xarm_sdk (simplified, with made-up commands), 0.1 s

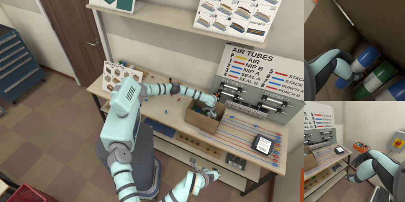R 497 -234 430, 0 57 -82, 100 0 0, 32, tips 13 17 105, 18 62 106, 4 62 105. L 592 329 74, -32 14 -94, -86 37 35, 28, tips 13 -19 104, 17 -60 106, 3 -61 105. Base. Camera 300 -563 1323, -12 62 -77, 99 15 -4
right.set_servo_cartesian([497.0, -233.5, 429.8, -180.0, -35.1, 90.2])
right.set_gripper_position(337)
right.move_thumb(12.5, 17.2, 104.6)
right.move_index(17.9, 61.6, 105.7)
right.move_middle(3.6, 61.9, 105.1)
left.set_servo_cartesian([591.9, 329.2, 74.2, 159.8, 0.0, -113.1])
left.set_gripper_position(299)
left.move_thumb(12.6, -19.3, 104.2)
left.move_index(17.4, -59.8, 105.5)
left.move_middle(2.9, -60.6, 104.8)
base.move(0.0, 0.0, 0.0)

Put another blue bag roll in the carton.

right.set_servo_cartesian([496.7, -233.1, 430.0, -180.0, -35.1, 90.2])
right.set_gripper_position(336)
right.move_thumb(12.5, 17.4, 104.5)
right.move_index(17.9, 61.8, 105.7)
right.move_middle(3.7, 62.1, 105.4)
left.set_servo_cartesian([591.1, 330.1, 43.8, 160.1, 0.3, -113.0])
left.set_gripper_position(145)
left.move_thumb(14.6, -40.4, 97.9)
left.move_index(17.0, -45.2, 101.5)
left.move_middle(3.5, -53.8, 102.7)
